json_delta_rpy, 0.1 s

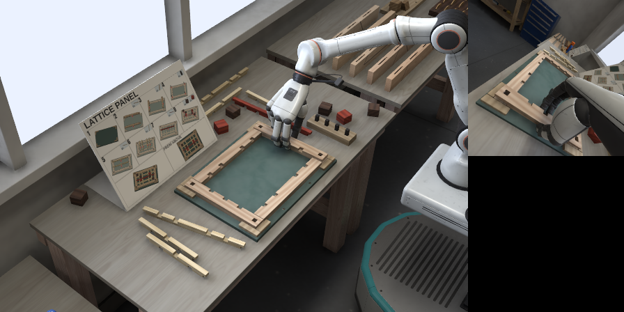R 550 305 29, -1 1 -100, 2 100 1, 30, tips 21 40 176, 33 92 178, 9 92 178, -15 61 79, -31 59 72. Base. Camera -255 1600 1318, 47 -58 -67, -78 -62 0

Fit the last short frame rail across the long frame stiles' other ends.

{"arm": {"position": {"x": -0.2, "y": -0.1, "z": -1.5}, "grip": 0.12}}
